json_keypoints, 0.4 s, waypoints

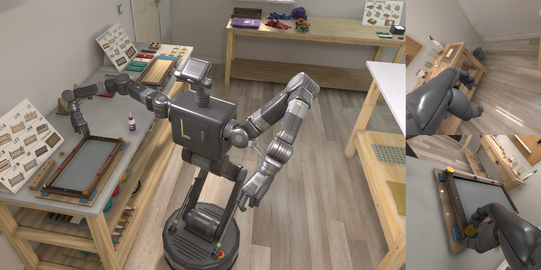R 202 -660 60, 2 0 -100, 42 91 1, 32, tips 15 23 125, 24 70 125, 6 70 125, -10 40 66, -21 39 60. L 332 393 271, 0 0 -100, -95 30 0, 46, tips 15 -16 124, 24 -77 125, 6 -77 125, -10 -40 66, -22 -39 60. Base. Camera 1015 607 1119, -68 -40 -62, -52 85 1
{"right": {"points": [198.9, -660.5, 180.4, 191.0, -683.8, 60.2, 212.8, -636.8, 60.8], "thumb": [14.7, 23.0, 124.8], "index": [23.8, 69.6, 125.2], "middle": [6.4, 70.2, 125.3], "ring": [-9.6, 40.5, 65.9], "little": [-20.8, 38.7, 59.9]}, "left": {"points": [331.7, 393.1, 391.5, 300.2, 402.5, 271.5, 363.0, 382.8, 271.5], "thumb": [14.8, -16.1, 124.2], "index": [23.7, -76.9, 125.2], "middle": [5.7, -77.0, 124.8], "ring": [-10.2, -39.9, 65.7], "little": [-21.6, -38.9, 59.8]}, "base": [0.0, 0.0, 0.000]}

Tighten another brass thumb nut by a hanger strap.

{"right": {"points": [198.8, -660.8, 179.2, 191.2, -684.3, 59.1, 209.2, -636.8, 59.4], "thumb": [14.8, 24.5, 124.8], "index": [23.8, 69.8, 125.2], "middle": [6.4, 69.7, 125.3], "little": [-20.6, 38.6, 59.9]}, "left": {"points": [330.6, 393.6, 391.6, 299.0, 403.0, 271.6, 361.9, 383.2, 271.6], "thumb": [14.9, -16.4, 124.2], "index": [23.7, -76.2, 125.1], "middle": [5.8, -76.9, 124.9], "ring": [-10.4, -40.1, 65.8], "little": [-21.3, -39.1, 59.1]}}
